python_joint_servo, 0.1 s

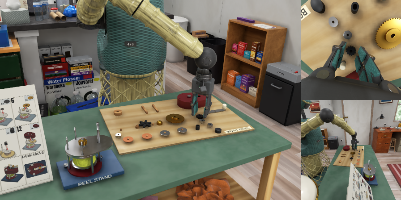R joints 116 -11 56 92 -60 -54 113, 598 305 41, 0 0 -100, -46 -89 0, 37. Torso joints 551. Camera 1755 49 631, -91 3 -42, 3 100 2
arm.servo_j([2.019, -0.195, 0.981, 1.604, -1.050, -0.946, 1.970])
arm.gripper.move(0.037)
torso.move(0.551)

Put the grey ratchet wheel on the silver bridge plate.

arm.servo_j([2.010, -0.203, 0.968, 1.602, -1.055, -0.931, 1.972])
